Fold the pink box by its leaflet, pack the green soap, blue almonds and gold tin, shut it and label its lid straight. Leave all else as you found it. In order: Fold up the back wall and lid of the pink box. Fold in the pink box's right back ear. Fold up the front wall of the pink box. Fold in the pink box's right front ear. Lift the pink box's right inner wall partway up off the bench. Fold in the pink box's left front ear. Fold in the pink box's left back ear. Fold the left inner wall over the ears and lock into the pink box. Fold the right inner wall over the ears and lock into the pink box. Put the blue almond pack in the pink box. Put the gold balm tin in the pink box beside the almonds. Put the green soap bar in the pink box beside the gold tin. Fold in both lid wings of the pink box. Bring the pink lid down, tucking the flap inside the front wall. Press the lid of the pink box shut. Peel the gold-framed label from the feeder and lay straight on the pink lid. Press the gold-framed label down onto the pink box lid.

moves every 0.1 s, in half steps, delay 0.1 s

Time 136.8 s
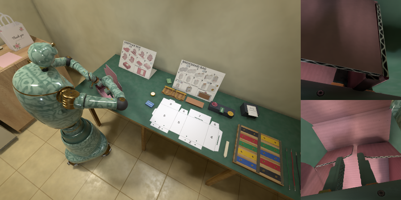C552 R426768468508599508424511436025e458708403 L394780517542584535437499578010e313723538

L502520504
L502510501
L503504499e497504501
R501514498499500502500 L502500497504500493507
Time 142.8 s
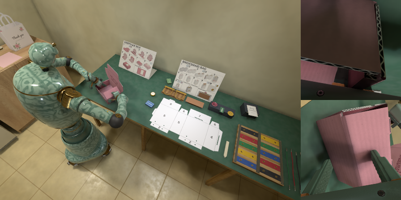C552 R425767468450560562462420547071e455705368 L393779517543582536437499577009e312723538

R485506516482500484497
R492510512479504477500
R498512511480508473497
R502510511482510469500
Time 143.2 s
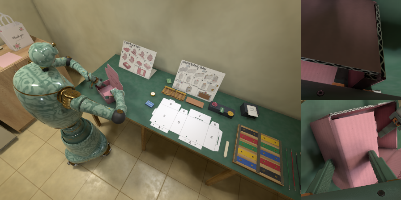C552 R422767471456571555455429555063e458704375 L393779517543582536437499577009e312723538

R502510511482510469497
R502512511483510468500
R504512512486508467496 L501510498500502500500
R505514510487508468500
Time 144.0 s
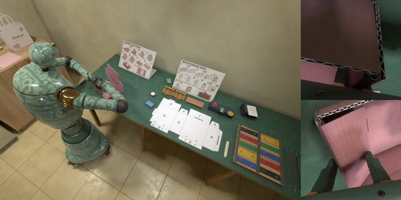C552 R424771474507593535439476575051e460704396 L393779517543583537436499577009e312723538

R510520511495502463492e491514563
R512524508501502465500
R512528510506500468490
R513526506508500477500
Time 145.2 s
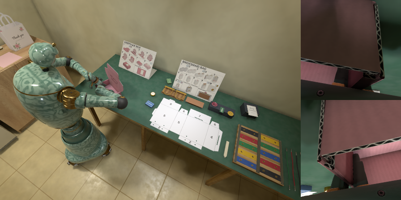C552 R429777473544582537436500577009e457711407 L393779518542583537436498577009e312723539

hold
hold
hold
hold
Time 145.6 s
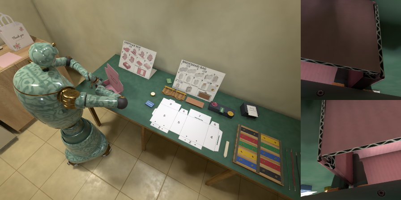C552 R430777473544582536436500577008e457711407 L393779518542583537436498577009e312723539

hold
hold
R502502501502502501510
R501506503
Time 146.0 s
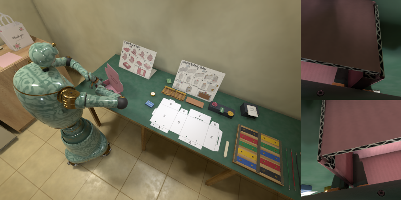C552 R430777473544582536436500577008e457711407 L393779518542583537436498577009e312723539

R502516501
R501522498500500500500
R501524498
R501528498500500500491
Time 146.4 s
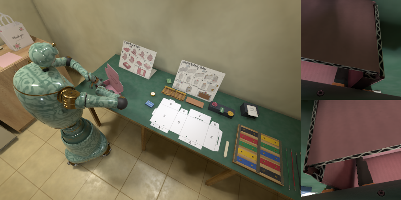C552 R430779474544582537436499577019e457712407 L393779517543583536437499577009e312723539

R501534498
R500538500
Re494514506
R503502502500500500500 L503502502500500500500
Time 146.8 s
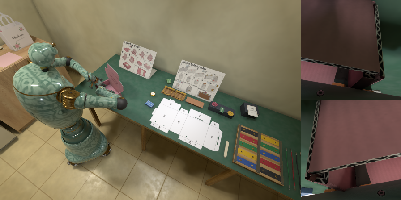C552 R430780473544582536437500578014e457712407 L393779517543583537437498577009e312723539

R503502502500500500495
hold
hold
R499504502
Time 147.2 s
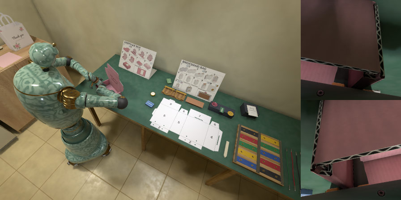C552 R430780473542584534437500578010e457711408 L393779518542583537436498577009e312723539

R499504502502500497505
R498504503503500495500
R498500503504500493500
R497504501504500493500
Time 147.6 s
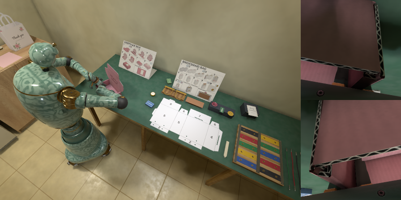C552 R430780474543583535437500578015e457711408 L393779518542583537436498577009e312723539

R497512501
R497516501
R497520501
R498522499
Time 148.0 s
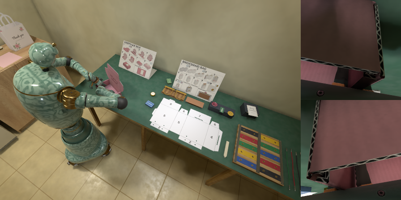C552 R430779474545581537437500577015e457712408 L393779518542583537436498577009e312723539

R498522499501500498497
hold
R500520500503500495495
hold
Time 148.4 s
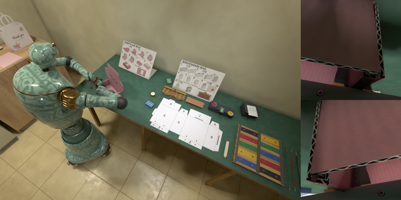C552 R430780474544582536437500577014e457712408 L393779518542583537436498577009e312723539

R500520500505500496495 L501502498
hold
R500520500
hold
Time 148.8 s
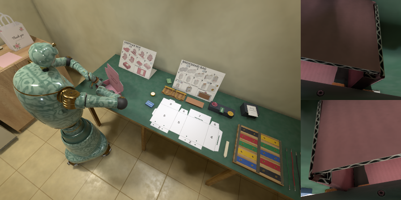C552 R430780474544582536437500578010e457712408 L393779518542583537436498577009e312723539

hold
R501520498503498495495
R501518498 L501504498
R501518498 L501506498
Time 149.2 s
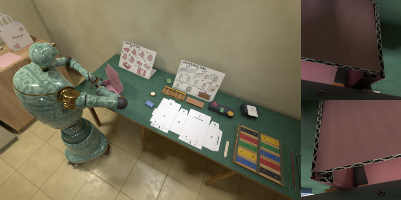C552 R430780473544582536437500577009e457712407 L393779518542583537436498577009e312723539

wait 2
R501520498503500495510
R500522500
hold
R501522498
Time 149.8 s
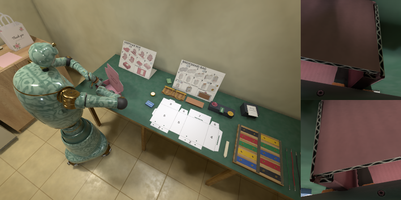C552 R430780474543583536436499577019e457712407 L393779518542583537436498577009e312723539

hold
R502522497503502495491
hold
R504522498503502492500
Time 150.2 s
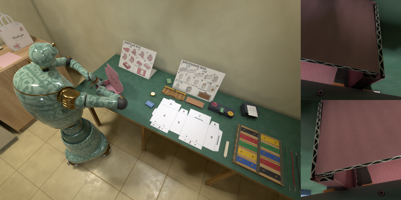C552 R430780474542583536436499577011e457712407 L393779518542583537436498577009e312723539

hold
hold
hold
R501524498
R500526500
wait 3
R500516500
R499506502504500493511
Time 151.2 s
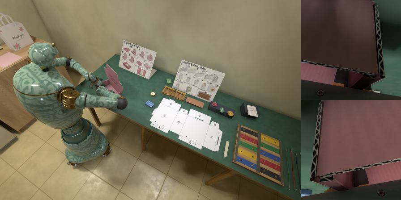C552 R430780473543583536437499577011e457712407 L393779518542583537436498577009e312723539

R499502502
R499494502504500493505
R495470497497500501500
R493438493492500509500 L501506498
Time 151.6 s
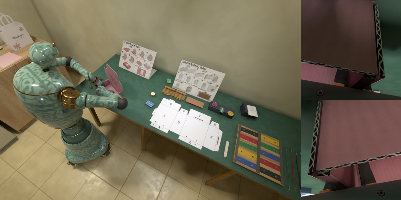C552 R429779474543583536436500577024e457712407 L393779518542583537436498577009e312723539

R491418492486502515500
R483418496484502518490e513432513
R465446521483500520500
R445476548483500520492
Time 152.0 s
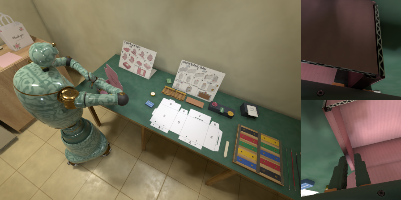C552 R427764473535589528437500578014e459701408 L393779517542583537437498577009e312723539

R437500562483500520500
R438512563485500519495
R456534550490500515500
R476558534495500508500
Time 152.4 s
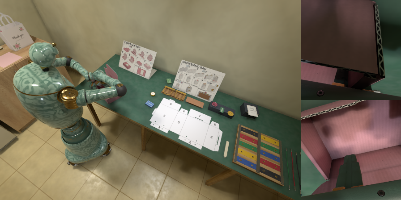C552 R413763486520597516437500578000e454698426 L393779517542583536436499577009e312723539

R494576517
R503582509
R505564503
R503542499
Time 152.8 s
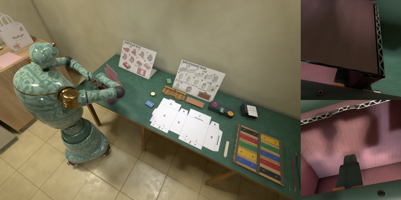C552 R412779490518598514437500578000e450708430 L393779517542583536436498577009e312723539

R501530498
R503524499 L500506500500500500510
R503524499 L498500506500500500509
L494494513
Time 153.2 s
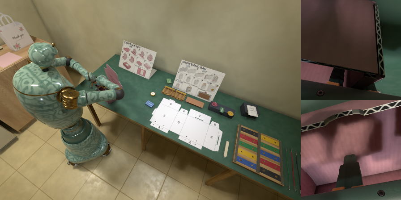C552 R412782490518597515437500578000e449712430 L393779517542583536437498577019e312723539

L494494517
L495496516
L496494514
L495492511
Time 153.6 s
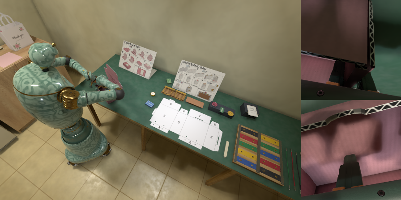C552 R412782490517597515437499578000e449712430 L392778519542583536437499577019e310722540

L496488509
L496488509
L499486509
L499488509
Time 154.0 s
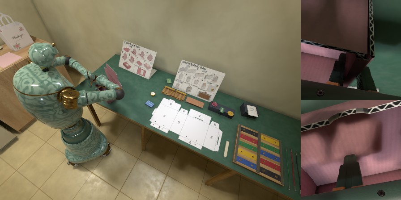C552 R412782491517597515437499578000e449712430 L392777519543583536437499577019e310722540

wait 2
L497496508
hold
L498496506
L503496502
L507494497
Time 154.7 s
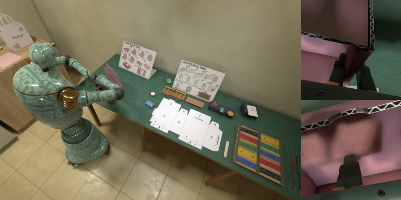C552 R412782491517597515437499578000e449712430 L392776519542583536437499577019e310721540

hold
L504500498500500500503
hold
L502502501
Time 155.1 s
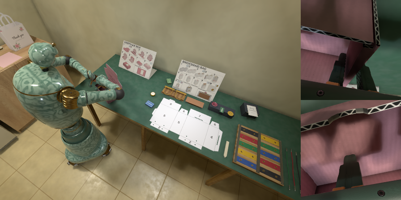C552 R412782491517597515437499578000e449712430 L392775519542583537436499577021e311721540

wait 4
L503500502
L506502502
L504502500
hold
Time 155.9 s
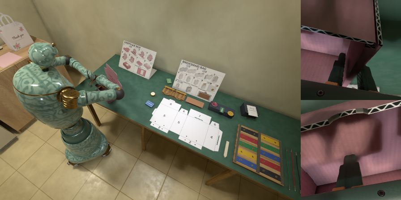C552 R412782491517597515437499578000e449712430 L393775519543583537436498577021e312721540

hold
R504508498 L502496504500500500505
R501486498 L502484504499500502500
R500452493 L495450497493500507500e507462514
R498418485500500500500 L483416489487498513503
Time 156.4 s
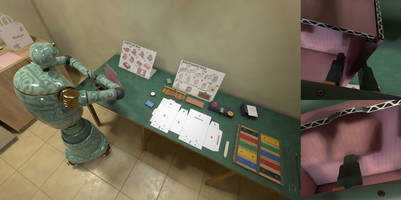C552 R412781491517597514437500578000e449711430 L393774519542583536436498577026e312721540

R499408476 L470404491486496515500
R507414467 L457410496490496512507
R525440450500496500500 L441418507495494508500
R543468433501494498500 L426426515498490503508
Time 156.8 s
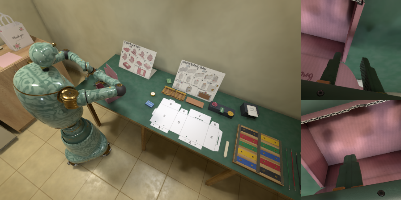C552 R412763486517597515437499578000e453699427 L387755518534589529435500576036e311707545

R557486422502494497500 L422430519500490500500
R563494417 L420434525502490501507
R564498415499496497500 L419442534500490504500
R564498415500494496500 L419448541497490505507
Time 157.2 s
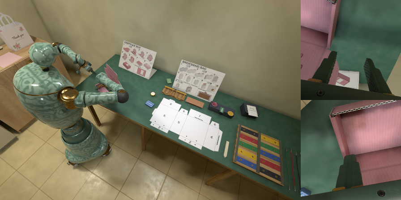C552 R424758470518597517434499575000e460696406 L371739522531590531430500571051e297693550

R564498415502494497500 L417452549494490506500
R562496418501494498500 L415458555493490507507
R565496428501494498500 L416462558496490507500
R568498442502494497521 L416464560498492503508
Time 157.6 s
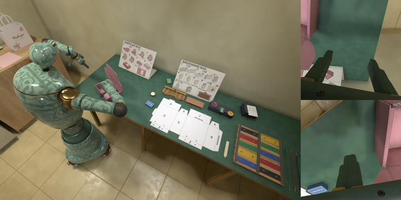C552 R438758451519596519430499572000e460694377 L353728532526592530425500566065e275686549

R577498466502494497500 L415464562501492498500
R579498491502494497537 L415464562505490496507
R585498519 L418464561508490495500
R592498538501496498526 L418462561508490495507
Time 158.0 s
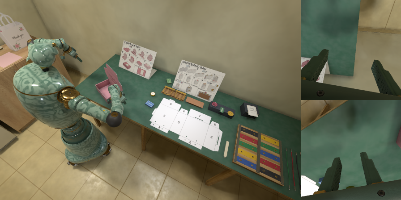C552 R454757444519596522427499568047e454692361 L334720545525591532421500561080e251684539

R594498546502494497500 L416462560506488499500
R593498548503494495525 L416464560503488499508
R591498547502494497500 L417464559502490501500
R592502542502494497511 L417464559502492501506
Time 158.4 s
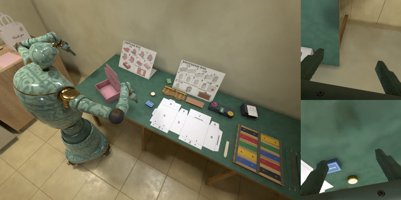C552 R475757453520595524424499565098e457693368 L316712559524590537416500555095e235685526

R590514529503494495500 L420464558502490501500
R588526511503494495500 L425466554502490501503
R583540494504494498500 L444474540
R573546483504496498500e502512515 L465486525500496500500
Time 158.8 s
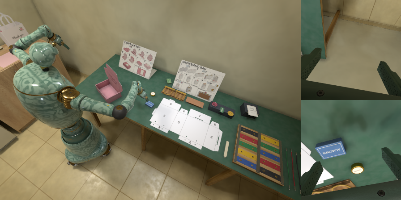C552 R495760459520594527421500561109e459696377 L298704571521590539413500549104e228685519

R553538484502496497500 L484492511
R533524490
R515512495
R503502499 L500500500
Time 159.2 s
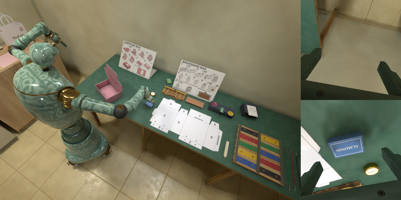C552 R507768455520594529419500559109e460698380 L293702574521590539412500548104e227684518

R498500499
hold
hold
hold
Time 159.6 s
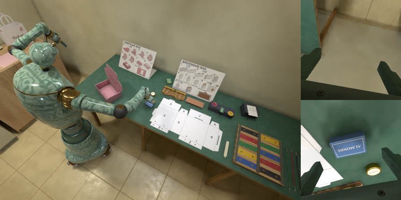C552 R508769455521594529419500559109e460699380 L293702575521590539412500547104e227684518

hold
R499498497 L498498499
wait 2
R498500499
hold
R500506500
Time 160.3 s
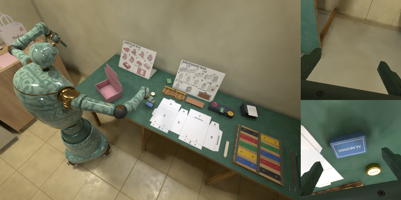C552 R508769455521593529419500559109e460698380 L293702574521590539412500547104e227684518

R502520501
R505536503500498500496
R507548507
R508548510500500500482
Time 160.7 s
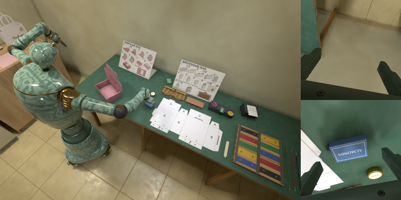C552 R508773455521594529419500558109e460700381 L293702574521590539412500547104e227684518

R508540510
R506528506 L498500499
hold
hold
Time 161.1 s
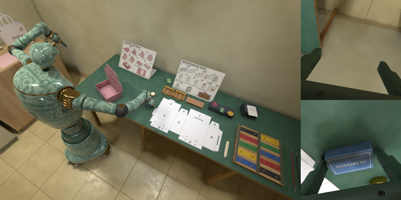C552 R510782457520594529419500558091e459705386 L293702575521590539412500547104e227684518

R498498499
R500498500500500500481
R500500500
hold
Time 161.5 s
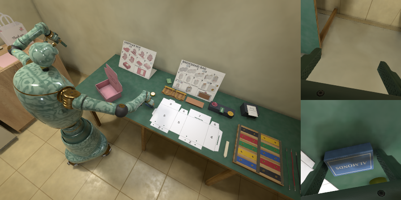C552 R510782457520594529419500558090e459705386 L293702574521590539412500547104e227684518

hold
hold
R498500499500500500497
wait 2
R498482499
R499460497
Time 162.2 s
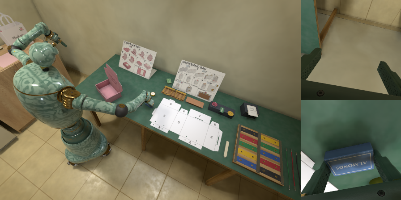C552 R510782457520594529419500558074e459705386 L293702574521590539412500547104e227684518

R497432493
R494412491501502498500
R488404490500504500500
R480406487500506500500
